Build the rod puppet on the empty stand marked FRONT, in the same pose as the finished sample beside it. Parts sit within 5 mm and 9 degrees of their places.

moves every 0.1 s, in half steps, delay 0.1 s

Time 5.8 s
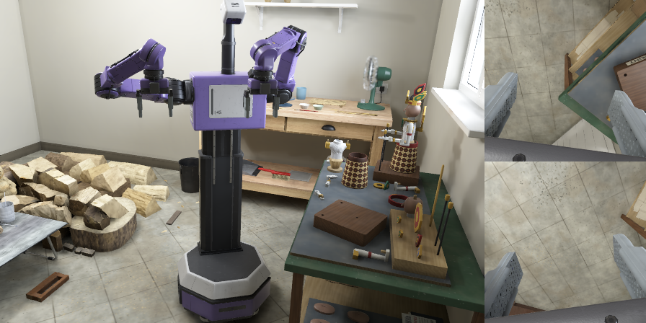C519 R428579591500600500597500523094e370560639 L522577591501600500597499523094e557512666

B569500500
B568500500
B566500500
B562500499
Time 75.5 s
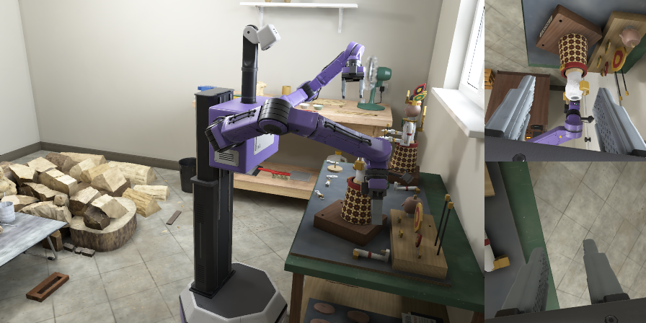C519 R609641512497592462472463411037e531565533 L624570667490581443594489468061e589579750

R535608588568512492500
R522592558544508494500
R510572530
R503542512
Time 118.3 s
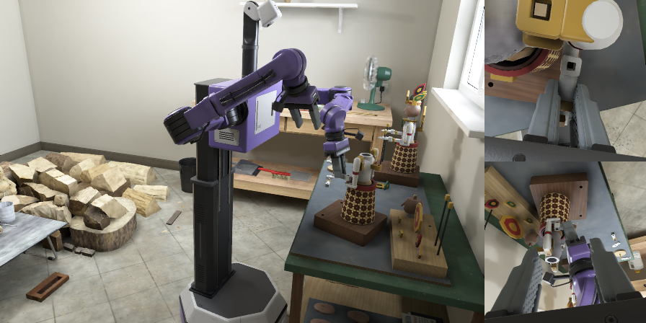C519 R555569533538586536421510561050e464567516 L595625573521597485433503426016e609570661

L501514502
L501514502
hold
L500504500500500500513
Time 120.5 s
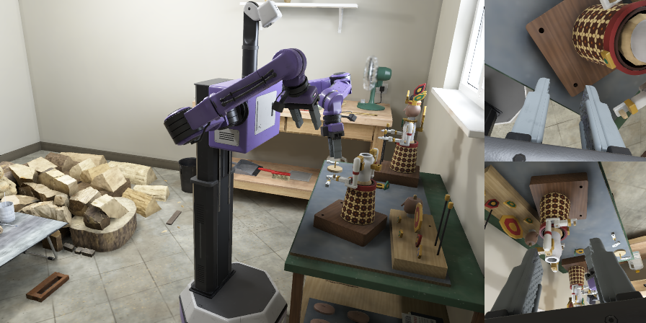C519 R555569533538585536421509560050e464567516 L597618605516597483518480404033e616559692

L515522570486406525500e493504579
L514522567486408525500
L514520565488408524500
L513522563490408524500
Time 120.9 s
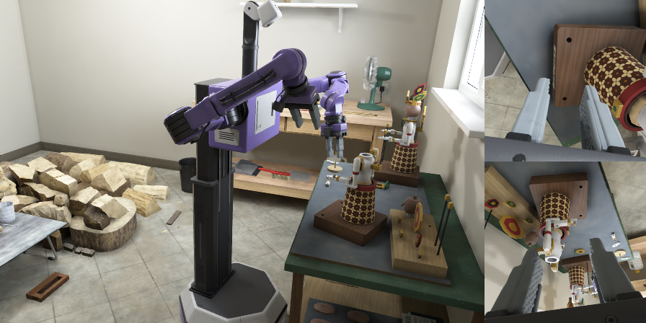C519 R555569534538586536421509560050e464567516 L600621616512598482564478426033e615560707

L513522563490406524500e480510570
L513520561490406524500e478514570
L513520561490406525500e474516571
L512520559492408525500e472512566
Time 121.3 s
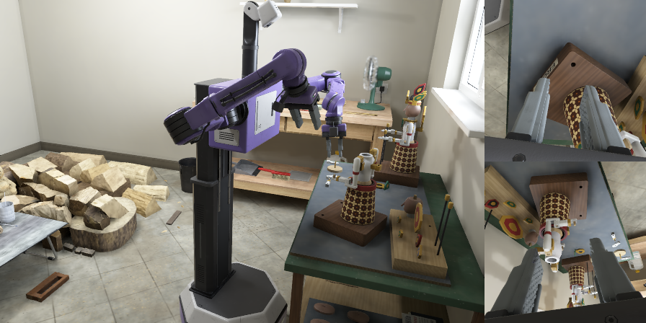C519 R555569533538585536421509560050e464567516 L602626628509598481597487481033e611561720

L512522559492408525500e469518567
L512522559494408524500
L512522559495408526500
L512522559495408526500
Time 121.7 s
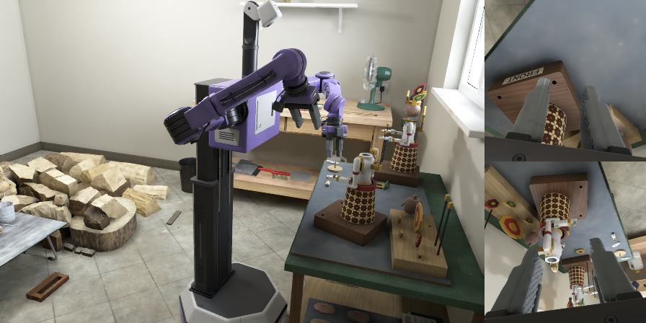C519 R555569533538585536421509560050e464567516 L604629638505598480593503536033e606564731

L512522559495406526500
L512522559497406526500
L515524560497408526500
L515524562499408525500
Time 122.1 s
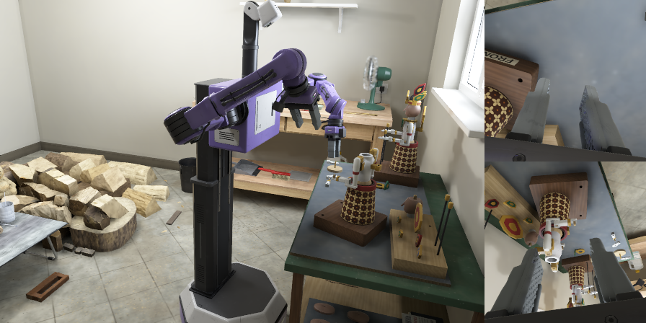C519 R555569534538586536421509560050e464567516 L606633649501598479558517580033e599567742

L515526562499408527500
L514526565501408527500
L514528567501408527500
L515530569501408527500
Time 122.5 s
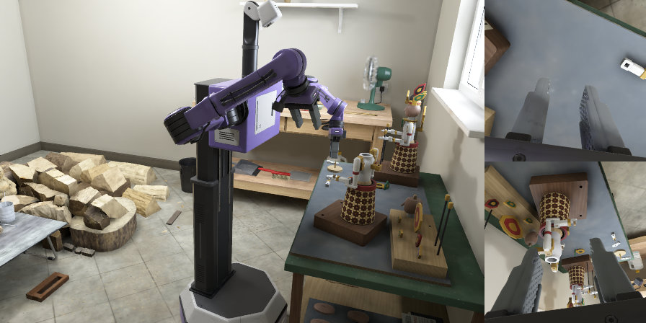C519 R555569534538586536421509560050e464567516 L609638660498597478503522597033e589572751

L515534570502408529500
L516538574504408528500
L518542580504408528500e440516529
L520550588506408528500
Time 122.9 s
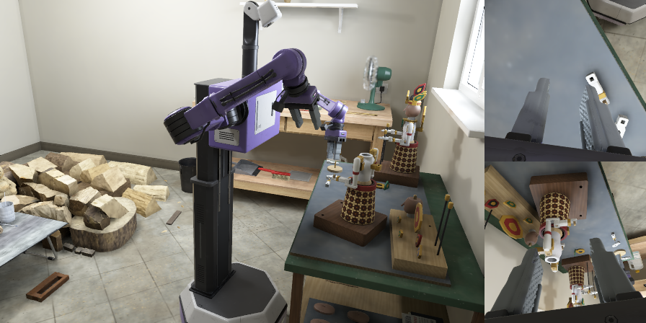C519 R555569534538586536421509560050e464567516 L612644672494597477448517584033e578577758

L519560592506412528500
L516574581506424523500
L513582561505442517500
L505576532503464512500
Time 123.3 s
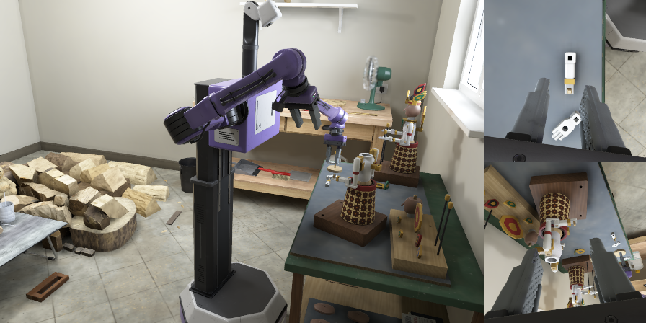C519 R555569534538586536421510560050e464567516 L615653686491597476414505551033e569578762

L500562508
L497538497
hold
L499504498
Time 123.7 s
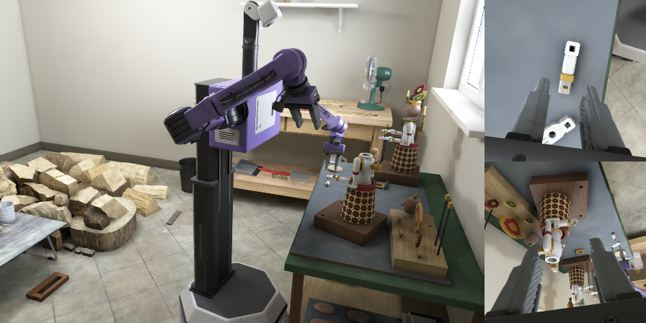C519 R555569533538586536421509560050e464567516 L615665689490597476407500537033e571578761

hold
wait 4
L499498498
hold
hold
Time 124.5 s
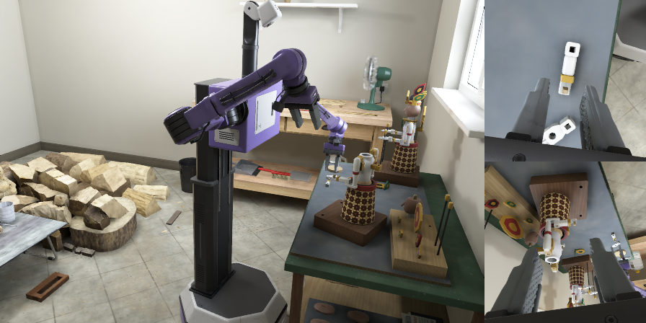C519 R555569534538586536421510560050e464567516 L615665689490597476407500537033e571578761

hold
L494526493
L489552489
L486568485502500499500
L492564486
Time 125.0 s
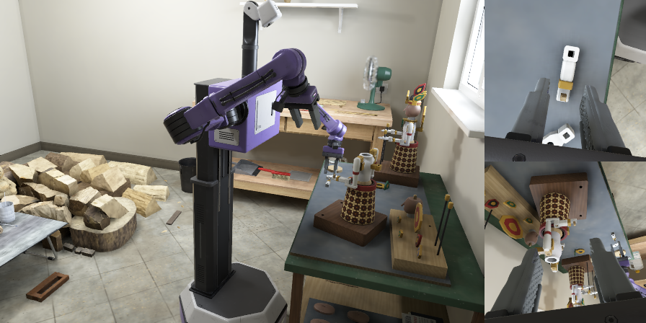C519 R555569534538586536421510560050e464567516 L614670687490597476407500537033e574578760

L495552489
L495536491
L496520495
L498510499
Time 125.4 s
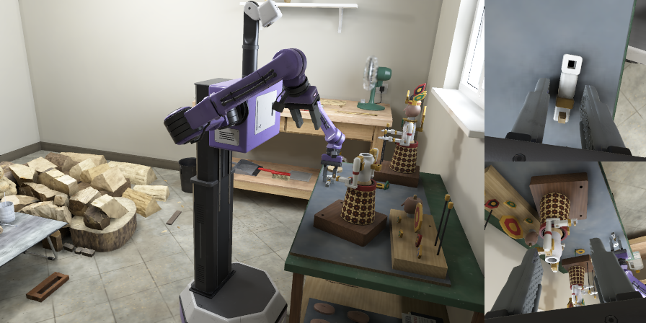C519 R555569533538586536421509560050e464567516 L613678686491597477407500537033e581577757

hold
hold
hold
L500498500500500500467
hold
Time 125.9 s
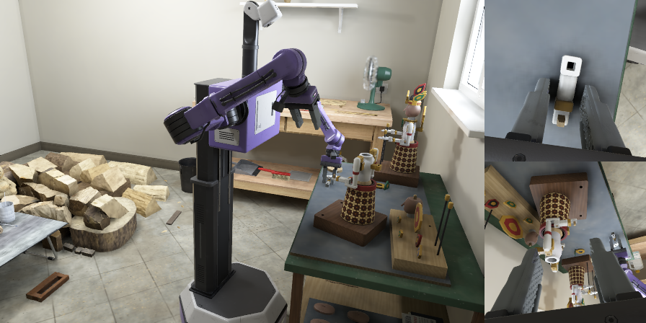C519 R555569534538586536421510560050e464567516 L613680685491597477407500537033e582577756

hold
hold
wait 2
L500472500499502498500
L501446498499508496500
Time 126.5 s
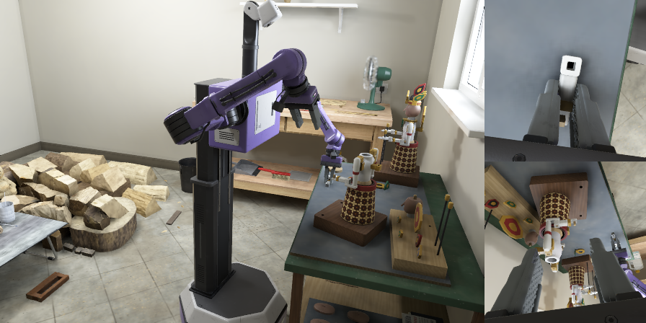C519 R555569534538586536421509560050e464567516 L613679685491597477407500537016e582577756

L501428489497532490500
L500428479495558483500
L501438473494580477500
L502450468494590472500
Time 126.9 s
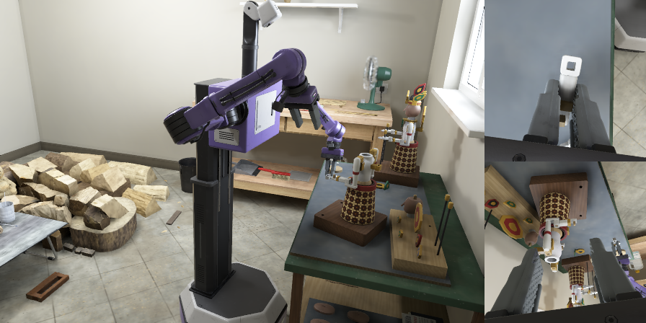C519 R555569534538586536421510560050e464567516 L613668683493597476418508557016e576578759

L504460468494594472500
L504466470496594472500
L503468472496594472500
L503472472496594472500
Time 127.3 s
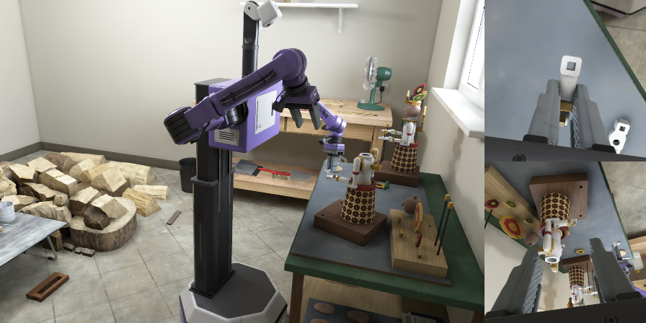C519 R555569534538586536421509560050e464567516 L613661678495597477456519588016e577577759

L503474472498594471500
L503476472498594471500
L501476473501594473500
L503476472501594473500
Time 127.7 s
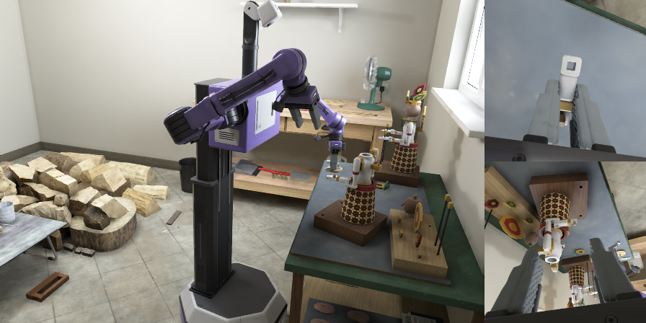C519 R555569534538586536421510560050e464567516 L614656674498597477514523596016e579577758

L503478474501596473500
L503478474501596473500
L501478475503596472500
L501478475503594472500
